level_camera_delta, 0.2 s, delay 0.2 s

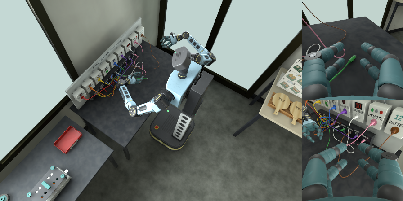R 145 1478 1339, -91 41 -12, -13 0 99, 21, tips 19 -19 131, 19 19 131, -19 19 131, -19 -20 131. L -57 1631 1078, 75 31 58, 60 4 -80, 31, tips 19 24 131, 19 -24 131, -19 -24 131, -19 24 131. Base. Camera 1731, 2 89 45, 100 -3 0

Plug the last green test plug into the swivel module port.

R500500500500500500500m500500500r500499500 L520528525496507498500i500500500m500500500r500500500 B500500500
